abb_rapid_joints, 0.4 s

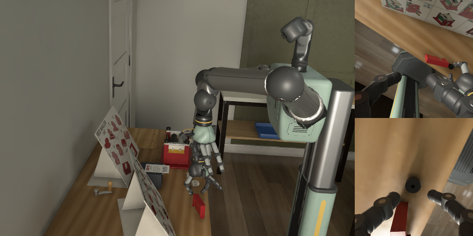R joints 89 -7 -117 88 -63 0 -17, 430 84 49, 0 0 -100, -93 -37 0, 36, tips 0 -28 144, 23 102 129, 0 26 146, -23 102 129. L joints 138 53 -130 123 -76 23 -88, 440 298 307, -1 -1 -100, 50 -87 0, 34, tips 0 27 145, 23 -103 129, 0 -25 147, -23 -103 129. Torso joints 814. Base. Camera 520 1474 909, 1 -94 -35, -100 -3 6
T_ROB_R: MoveAbsJ [89.4,-6.6,-117.5,87.6,-62.6,0.3,-17.4], vmax, fine, tool0;
T_ROB_R: g_MoveTo 36.2;
T_ROB_R: Set_thumb [0.0,-27.6,144.5];
T_ROB_R: Set_index [23.0,102.3,129.5];
T_ROB_R: Set_middle [0.0,26.3,146.4];
T_ROB_R: Set_ring [-23.0,102.3,129.2];
T_ROB_L: MoveAbsJ [138.1,53.1,-130.3,122.8,-76.1,23.3,-87.6], vmax, fine, tool0;
T_ROB_L: g_MoveTo 33.5;
T_ROB_L: Set_thumb [0.0,26.6,144.6];
T_ROB_L: Set_index [23.0,-102.7,129.2];
T_ROB_L: Set_middle [0.0,-24.7,146.8];
T_ROB_L: Set_ring [-23.0,-102.7,128.9];
Set_torso [813.8];
Set_base [0.0,0.0,0.0];

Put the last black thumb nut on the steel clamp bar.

T_ROB_R: MoveAbsJ [89.1,-6.5,-117.7,87.3,-62.3,0.2,-17.7], vmax, fine, tool0;
T_ROB_R: g_MoveTo 36.4;
T_ROB_R: Set_thumb [0.0,-27.8,144.3];
T_ROB_R: Set_middle [0.0,26.0,145.8];
T_ROB_R: Set_ring [-23.0,101.6,129.9];
T_ROB_L: g_MoveTo 33.3;
T_ROB_L: Set_thumb [0.0,25.8,145.0];
T_ROB_L: Set_index [23.0,-102.7,129.3];
T_ROB_L: Set_middle [0.0,-24.6,146.9];
T_ROB_L: Set_ring [-23.0,-102.7,128.8];
Set_base [0.0,0.1,0.0];
